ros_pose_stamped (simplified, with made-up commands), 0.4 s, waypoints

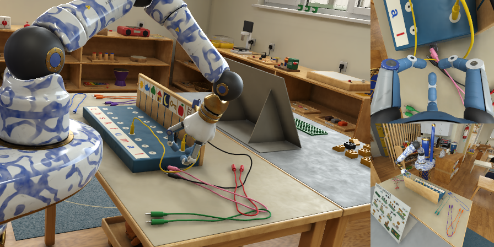R 467 -59 810, -3 47 -88, 45 -78 -43, 27, tips 0 -21 133, 19 11 132, -18 11 132. Base. Camera -364 -764 1244, 73 62 -30, 67 -73 12
pose: {position: {x: 0.4672, y: -0.0588, z: 0.8096}, orientation: {x: -0.943, y: -0.230, z: -0.044, w: 0.236}}
gripper: {position: 0.0268}
thumb: {thumb_x: 0.0000, thumb_y: -0.0213, thumb_z: 0.1328}
index: {index_x: 0.0186, index_y: 0.0109, index_z: 0.1324}
middle: {middle_x: -0.0184, middle_y: 0.0109, middle_z: 0.1324}
base: {forward: 0.0000, left: 0.0000, turn_left: 0.000}

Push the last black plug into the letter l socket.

pose: {position: {x: 0.4470, y: -0.1037, z: 0.7914}, orientation: {x: -0.936, y: -0.155, z: 0.049, w: 0.312}}
gripper: {position: 0.0269}
index: {index_x: 0.0187, index_y: 0.0109, index_z: 0.1326}
middle: {middle_x: -0.0185, middle_y: 0.0108, middle_z: 0.1326}
base: {forward: 0.0000, left: 0.0001, turn_left: 0.000}
